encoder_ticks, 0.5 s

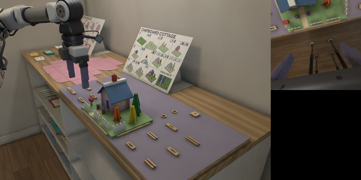R joints -80 99 66 143 65 96 113, 508 27 200, 0 -1 -100, 2 -100 1, 110. Torso joints 635. Base. Camera 270 -667 481, 51 75 -42, 82 -57 -1
1141,3177,2801,3670,2791,3143,3332,110,635,0,0,2048

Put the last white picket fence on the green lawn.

1138,3176,2801,3670,2790,3145,3335,110,635,0,0,2048
